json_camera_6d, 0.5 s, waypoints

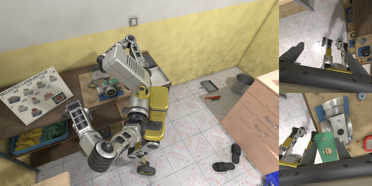R -258 -93 1197, 1 65 76, -31 -72 62, 48. L -303 201 857, 1 64 76, 11 -76 64, 110. Base. Camera 1057, -1 -65 -76
{"right": {"position": [-0.258, -0.093, 1.197], "rotation": [-0.949, 0.247, -0.194, -0.314, -0.720, 0.619], "gripper": 0.048}, "left": {"position": [-0.303, 0.201, 0.857], "rotation": [-0.993, -0.078, 0.084, 0.114, -0.761, 0.639], "gripper": 0.110}, "base": [0.000, 0.000, 0.000]}

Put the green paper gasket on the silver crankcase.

{"right": {"position": [-0.257, -0.094, 1.198], "rotation": [-0.949, 0.246, -0.196, -0.314, -0.719, 0.620], "gripper": 0.042}, "left": {"position": [-0.304, 0.201, 0.858], "rotation": [-0.993, -0.078, 0.084, 0.114, -0.760, 0.640], "gripper": 0.110}, "base": [0.011, 0.000, 0.065]}
